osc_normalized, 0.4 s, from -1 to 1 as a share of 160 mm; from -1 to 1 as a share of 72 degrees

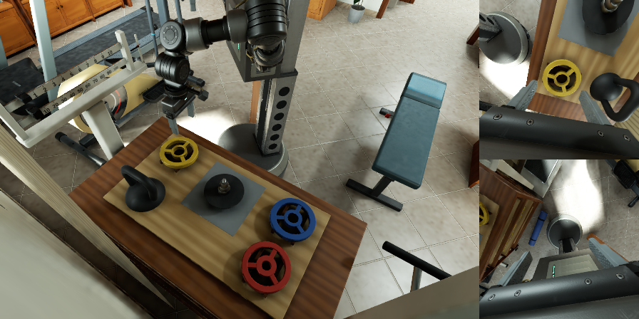R 317 10 389, 0 0 -100, 0 -100 0, 110. L 435 472 202, -1 1 -100, 68 73 0, 82. Base. Camera 444 1147 854, -19 -58 -79, -96 26 4

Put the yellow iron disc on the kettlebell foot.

[0.000, 0.000, 0.000, 0.000, 0.000, 0.000, -1.00, 0.164, -0.028, -0.509, -0.002, 0.005, -0.343, -0.33, 0.000, 0.000, 0.000]
